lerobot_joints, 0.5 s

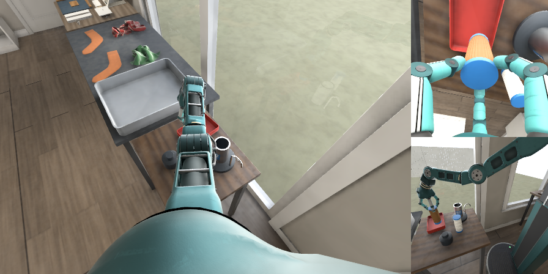R joints 11 50 45 13 -58 160, 690 -93 196, 0 1 -100, -99 -11 0, 48, tips 0 -32 151, 27 16 152, -29 16 152. Torso joints 791. Base. Head -14 55. Camera 100 -18 875, 56 -14 -82, -24 -97 0
{"j1.pos": 10.7, "j2.pos": 50.4, "j3.pos": 45.4, "j4.pos": 13.0, "j5.pos": -57.9, "j6.pos": 160.1, "grip.pos": 32, "thumb_x.pos": 0.0, "thumb_y.pos": -31.7, "thumb_z.pos": 151.3, "index_x.pos": 27.4, "index_y.pos": 15.8, "index_z.pos": 151.5, "middle_x.pos": -28.5, "middle_y.pos": 16.5, "middle_z.pos": 151.6, "t1.pos": 791.2, "forward.pos": 0.0, "left.pos": 0.0, "turn_left.pos": 0.0, "pan.pos": -13.9, "tilt.pos": 55.0}

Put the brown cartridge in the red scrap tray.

{"j1.pos": 10.7, "j2.pos": 52.1, "j3.pos": 33.6, "j4.pos": 14.8, "j5.pos": -48.0, "j6.pos": 157.1, "grip.pos": 22, "thumb_x.pos": 0.0, "thumb_y.pos": -4.9, "thumb_z.pos": 139.1, "index_x.pos": -7.8, "index_y.pos": -4.7, "index_z.pos": 130.0, "middle_x.pos": 8.0, "middle_y.pos": -4.3, "middle_z.pos": 129.9, "t1.pos": 791.3, "forward.pos": 0.0, "left.pos": 0.0, "turn_left.pos": 0.0, "pan.pos": -13.9, "tilt.pos": 55.0}
